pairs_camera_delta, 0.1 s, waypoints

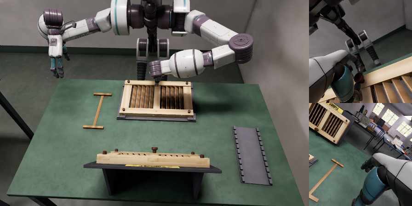R -499 -202 1188, 0 65 76, -4 76 -65, 119, tips 21 -14 152, 30 130 154, 6 130 155. L 17 -143 1432, 0 61 79, 14 78 -61, 9, tips 14 -37 134, 36 -78 136, 9 -56 86. Base. Camera 1055, 0 -65 -76

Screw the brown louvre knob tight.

R: position x=+0 y=+0 z=+0 rotation rx=+0.1 ry=+0.2 rz=-0.2 thumb thumb_x=+0 thumb_y=+0 thumb_z=+0 index index_x=+0 index_y=+0 index_z=+0 middle middle_x=+0 middle_y=+0 middle_z=+0 | L: position x=+0 y=+0 z=+1 rotation rx=-0.1 ry=+0.3 rz=+0.2 grip=-9 thumb thumb_x=-1 thumb_y=-10 thumb_z=-2 index index_x=+1 index_y=+9 index_z=-3 middle middle_x=+0 middle_y=+0 middle_z=+0 | base forward=+0 left=+0 turn_left=+0.0
